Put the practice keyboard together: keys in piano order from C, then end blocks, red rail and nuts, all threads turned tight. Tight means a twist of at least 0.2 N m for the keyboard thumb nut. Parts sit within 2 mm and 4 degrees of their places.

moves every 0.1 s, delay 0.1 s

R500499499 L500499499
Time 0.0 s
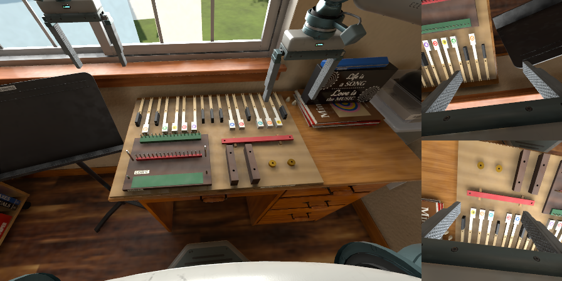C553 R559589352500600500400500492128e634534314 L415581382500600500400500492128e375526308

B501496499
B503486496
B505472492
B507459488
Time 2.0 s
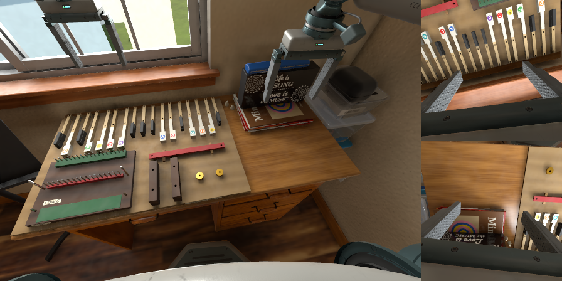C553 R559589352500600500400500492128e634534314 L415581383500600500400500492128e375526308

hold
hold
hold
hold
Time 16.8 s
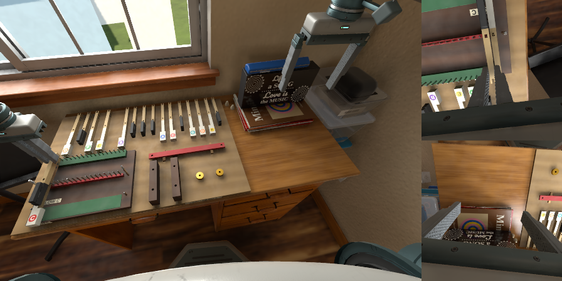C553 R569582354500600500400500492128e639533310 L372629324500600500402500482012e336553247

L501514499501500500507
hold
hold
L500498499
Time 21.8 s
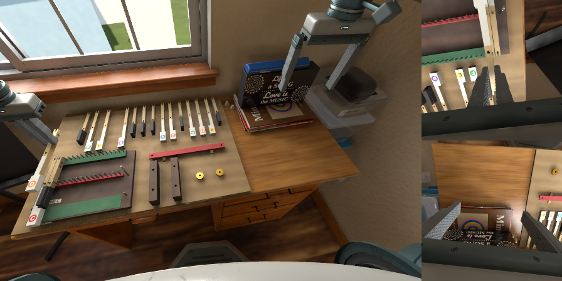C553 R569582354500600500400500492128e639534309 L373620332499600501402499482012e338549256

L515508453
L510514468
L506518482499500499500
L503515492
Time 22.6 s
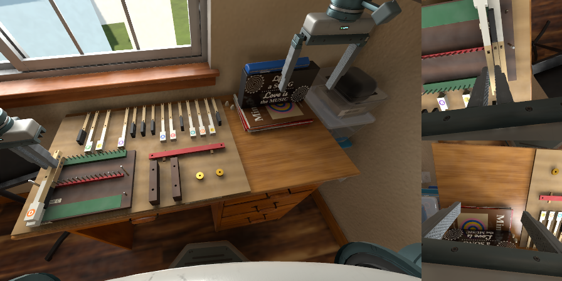C553 R569582354500600500400500492128e639534310 L377627317500600500402500482012e335553244

hold
L500501499
L500504499
L500509499
L501512499
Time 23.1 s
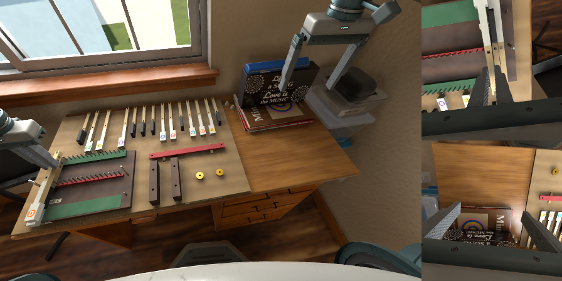C553 R569582354500600500400500492128e639534310 L377627317500600500402500482012e335553243

L501516500
Re499500501 L501517500501500500510e501499504
L500514499500500500507
L500505499
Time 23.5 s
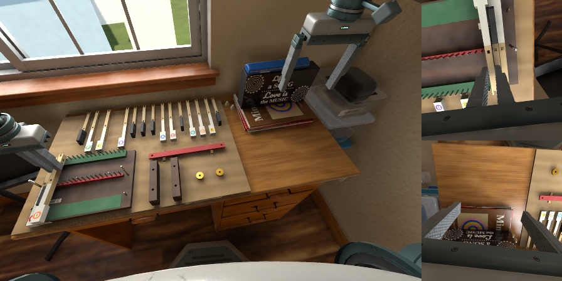C553 R569582354500600500400500492128e639534310 L377632317500600500402500482023e335554244

L500493500
L500483505
L498481521
L496485538
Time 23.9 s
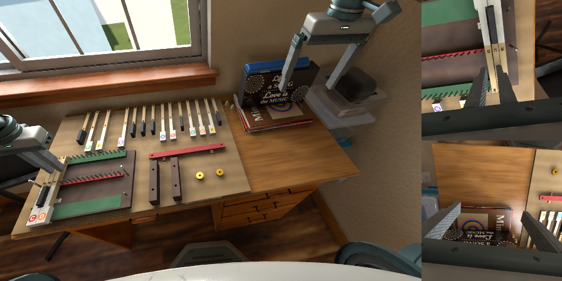C553 R569582354500600500400500492128e639533310 L377632317500600500402500482019e335553244

L494492553
L492498561
L492501564
L492502565e519492555
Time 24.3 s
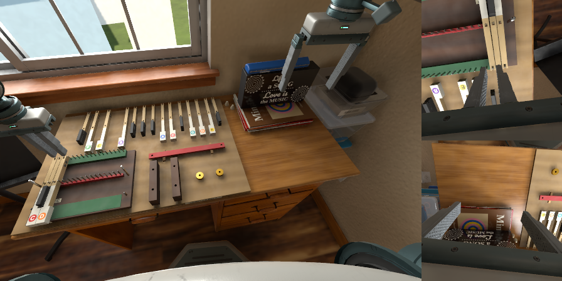C553 R569582354500600500400500492128e639533310 L375629332500600499402500482019e338550257

L492502565
L491502566
L491502566
L491503565
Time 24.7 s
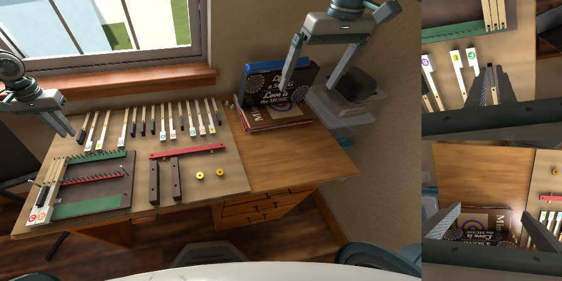C553 R569581354500600500400500492128e639533309 L372630353501600499402500482019e345548275

L492505560
L493508552
L495514536
L497518521
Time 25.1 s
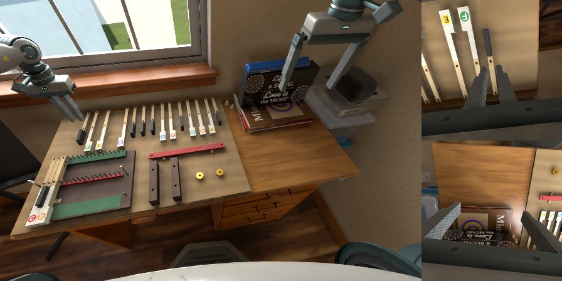C553 R569581354500600500400500492128e639533309 L370631373501600499402500482019e354550291

L498515509
L499508503
hold
hold
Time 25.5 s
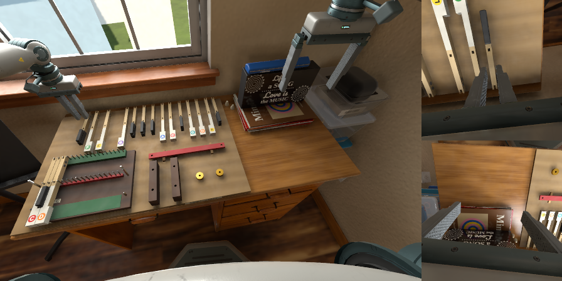C553 R569581354500600500400500492128e639533309 L369636379500600499402500482019e358553296

hold
L500505499501500500500e502499502
R500499499 L500510499e502502502
L500514498
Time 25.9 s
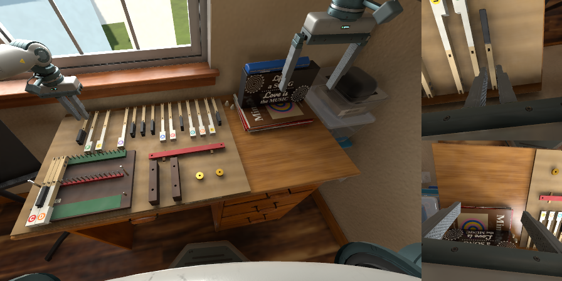C553 R569581354500600500400500492128e639533309 L369638379500600500402500482019e358553296

L501515498
L501511499
hold
hold
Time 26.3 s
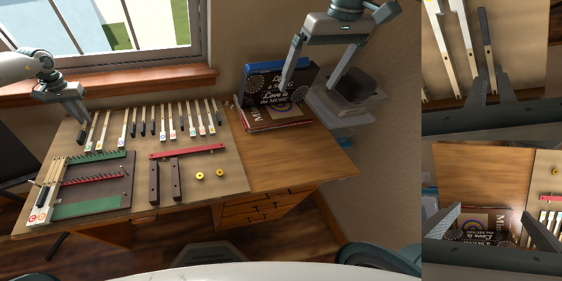C553 R569582354500600500400500492128e639533309 L369642379500600500402500482019e358554296

L500499499500500501489
hold
hold
hold
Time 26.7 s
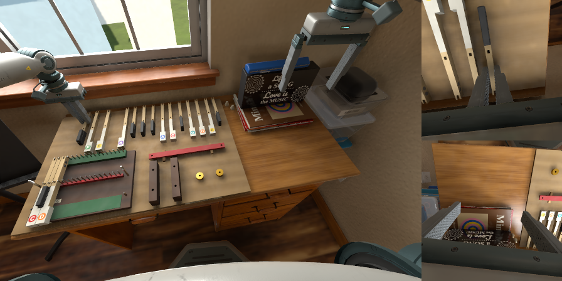C553 R569582354500600500400500492128e639533309 L369643379500600500402500482012e358555297

L501497499501500500497
L501490499501500500504
L501479498
L501464493
L503453486
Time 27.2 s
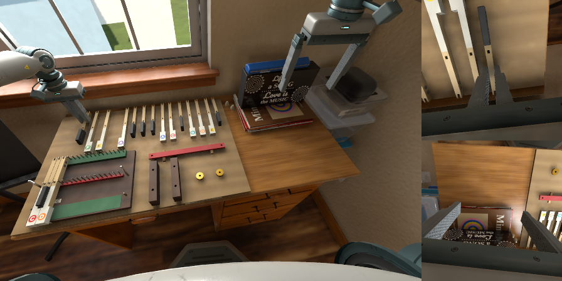C553 R569582354500600500400500492128e639533309 L369641379499600501402500482012e358554296

L506453470
L509459456499500499500
L511469443
L512478437e475491455
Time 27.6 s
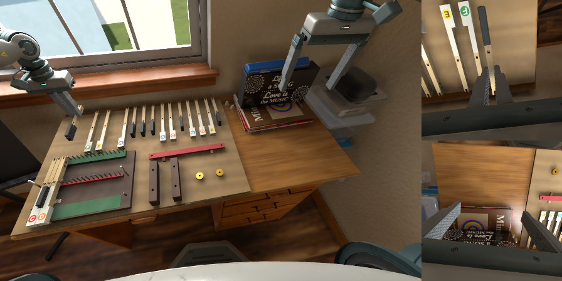C553 R569582354500600500400500492128e639533309 L370626372499600502402499482012e352547288

L513486434
L513492433
L514496432
L514498432
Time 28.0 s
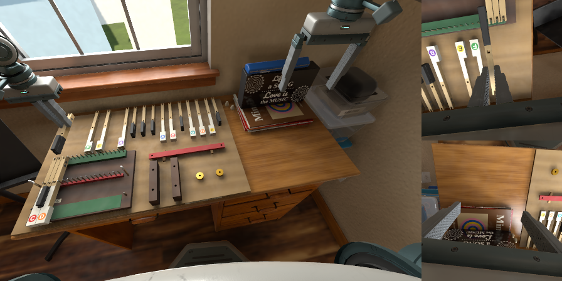C553 R569582354500600500400500492128e639533309 L374621352499600501402500482012e344545272

L514499432
L513501434
L512504441
L510509452
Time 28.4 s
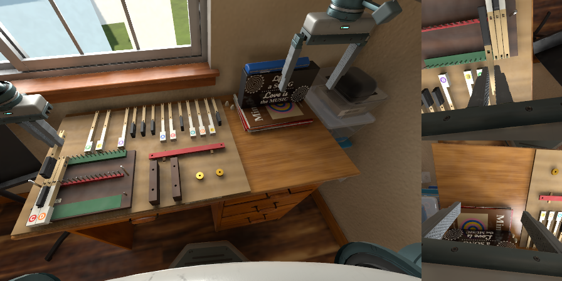C553 R569582354500600500400500492128e639533309 L378620331500600501402500482012e338549255

L507515468
L504519482
L502515492
hold
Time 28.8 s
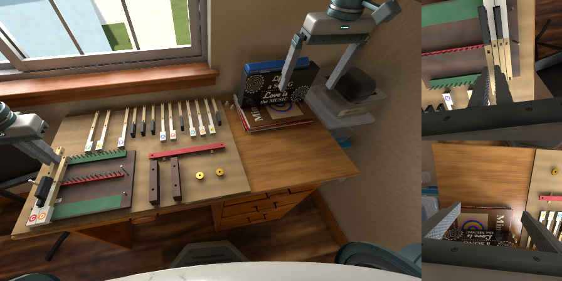C553 R569582354500600500400500492128e639533310 L381624319500600501402500482012e336552246

hold
hold
hold
L501501499
L501504500
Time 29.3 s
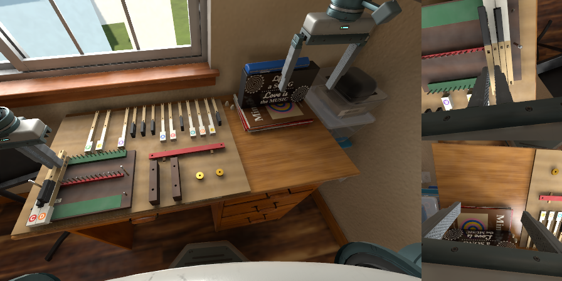C553 R569582354500600500400500492128e639533310 L381627318500600500402500482012e336552246

L501508500
Re499500501 L500512499e501498505
L500516499
L500518499500500501510
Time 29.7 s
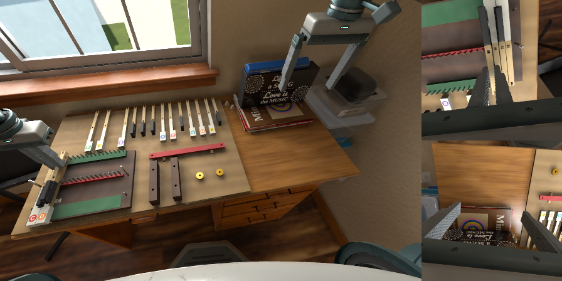C553 R569582354500600500400500492128e639533310 L381629318500600500402500482012e336553246

L500513499500500501507
L501506499
L501493500
L502483505
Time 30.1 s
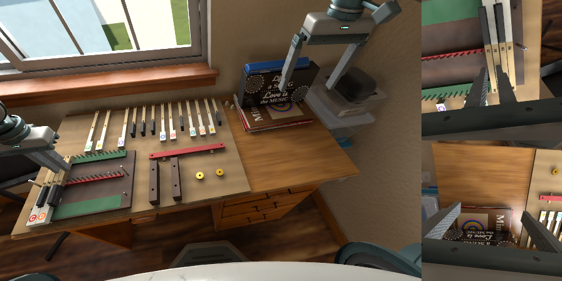C553 R569582354500600500400500492128e639533310 L381634318499600500402499482019e336553247

L504481522
L506485541
L508493557
L510498564
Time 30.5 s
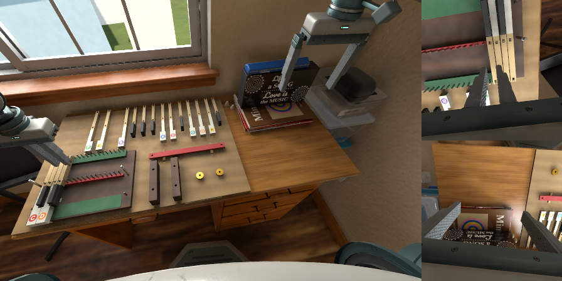C553 R569581354500600500400500492128e639533310 L381629324499600500402499482019e337551253

L510501567e522492562
L510502567e526491562
L510502568501500500500
L510502568
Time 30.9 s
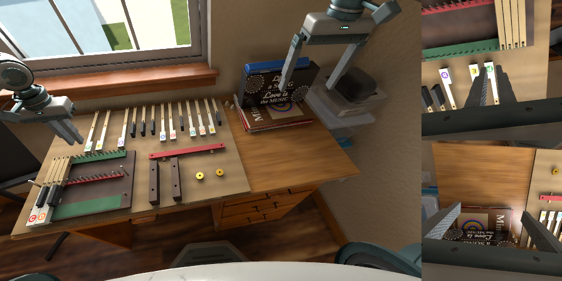C553 R569582354500600500400500492128e639533309 L384629345500600499402499482019e343548272

L510502568
L510503567
L509505563
L508508555
